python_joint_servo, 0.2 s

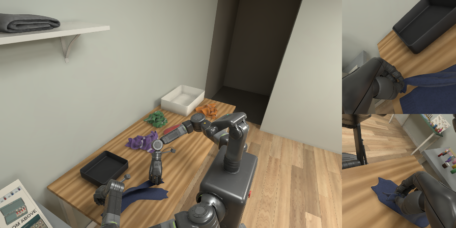R joints 89 35 -108 92 127 -58 -82, 397 -78 72, -1 2 -100, -52 85 2, 0, tips 15 48 121, 22 59 126, 4 57 125, -13 51 122, -28 52 109. L joints 69 43 -80 96 41 -61 57, 565 188 71, 3 -1 -100, -100 6 -3, 0, tips 19 -49 121, 21 -62 127, 4 -50 124, -12 -49 122, -27 -51 110. Torso joints 309. Base. Camera -58 650 1052, 41 -76 -50, -86 -50 5
right.servo_j([1.548, 0.609, -1.884, 1.605, 2.222, -1.018, -1.427])
right.gripper.move(0.000)
right.move_thumb(0.015, 0.048, 0.121)
right.move_index(0.022, 0.059, 0.126)
right.move_middle(0.004, 0.057, 0.125)
right.move_ring(-0.013, 0.051, 0.122)
right.move_little(-0.028, 0.052, 0.109)
left.servo_j([1.196, 0.757, -1.393, 1.667, 0.716, -1.069, 0.999])
left.gripper.move(0.000)
left.move_thumb(0.019, -0.049, 0.121)
left.move_index(0.021, -0.062, 0.127)
left.move_middle(0.004, -0.050, 0.124)
left.move_ring(-0.012, -0.049, 0.122)
left.move_little(-0.027, -0.051, 0.110)
torso.move(0.309)
base.move(0.000, 0.000, 0.000)

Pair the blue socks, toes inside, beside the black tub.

right.servo_j([1.527, 0.599, -1.908, 1.635, 2.199, -0.962, -1.410])
right.move_thumb(0.021, 0.079, 0.101)
right.move_index(0.019, 0.033, 0.114)
right.move_middle(0.005, 0.045, 0.120)
right.move_ring(-0.013, 0.050, 0.122)
right.move_little(-0.028, 0.053, 0.109)
left.servo_j([1.159, 0.790, -1.401, 1.699, 0.682, -1.044, 1.023])
left.move_thumb(0.021, -0.079, 0.101)
left.move_index(0.020, -0.032, 0.114)
left.move_middle(0.005, -0.043, 0.119)
